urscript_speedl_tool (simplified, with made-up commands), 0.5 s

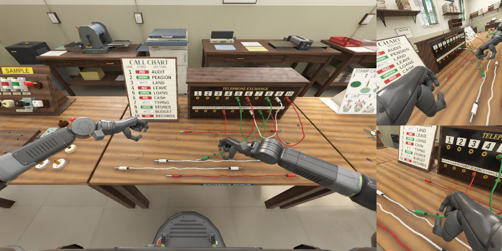R 160 547 321, -50 86 -8, -16 0 99, 7, tips 17 31 107, 18 63 108, 7 43 74, -10 40 66, -21 39 59. L -204 461 370, 52 85 1, -55 35 -76, 7, tips 18 -31 106, 18 -63 108, 6 -43 74, -10 -40 66, -22 -39 59. Base. Head 0 46. Camera 610, 0 73 68, 100 0 0

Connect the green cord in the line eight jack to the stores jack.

right: speedl(in_tool([-0.002, 0.000, -0.001, 0.00, 0.00, 0.00]), a=5)
right: rq_move(237)
right: set_thumb([0.000, 0.000, 0.000])
right: set_index([0.000, 0.000, 0.000])
right: set_middle([0.000, 0.000, 0.000])
right: set_ring([0.000, 0.000, 0.000])
right: set_little([0.000, 0.000, 0.000])
left: speedl(in_tool([0.001, -0.002, 0.001, 0.00, 0.00, 0.00]), a=5)
left: rq_move(236)
left: set_thumb([0.000, 0.000, 0.000])
left: set_index([0.000, 0.000, 0.000])
left: set_middle([0.000, 0.000, 0.000])
left: set_ring([0.000, 0.000, 0.000])
left: set_little([0.000, 0.000, 0.000])
set_base([0.000, 0.022, 0.000])
set_head([0.00, 0.00])
